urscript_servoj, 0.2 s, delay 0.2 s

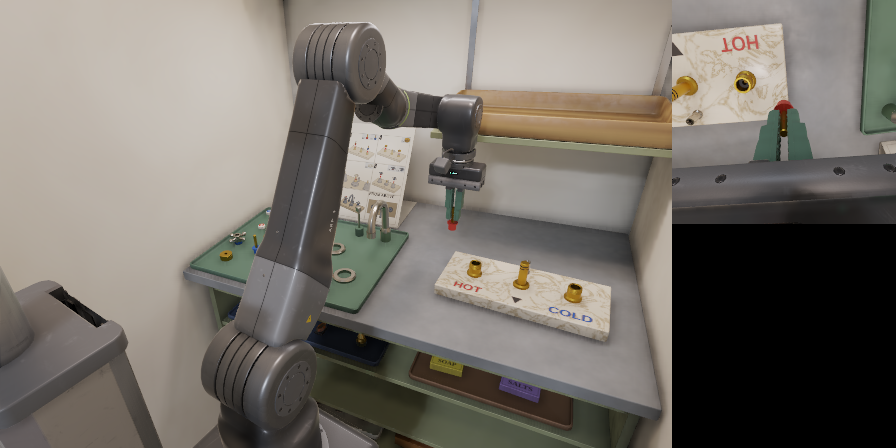R joints -2 39 66 0 75 -3, 632 -47 168, 0 0 -100, -8 100 0, 7. Torso joints 438. Camera -201 -345 609, 70 53 -47, 58 -81 -6
servoj([-0.0320, 0.6844, 1.1453, 0.0012, 1.3115, -0.0522])
rq_move(240)
set_torso([0.438])

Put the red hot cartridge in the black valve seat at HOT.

servoj([0.0729, 0.7447, 1.2016, -0.0028, 1.1943, -0.1549])
rq_move(255)
